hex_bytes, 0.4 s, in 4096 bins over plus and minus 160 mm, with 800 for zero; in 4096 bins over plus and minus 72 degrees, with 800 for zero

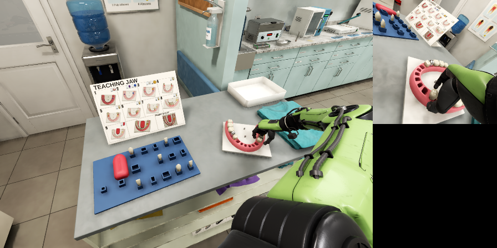R 355 606 561, -3 100 4, -73 -5 68, 23, tips 15 21 125, 15 74 125, 6 43 74, -10 40 66. Base. Head -42 42. Camera 662, 0 67 74, 100 0 0

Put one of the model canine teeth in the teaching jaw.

81B87B57F7FA8D57DDC32800800800800800800800800800800800800800800800800800
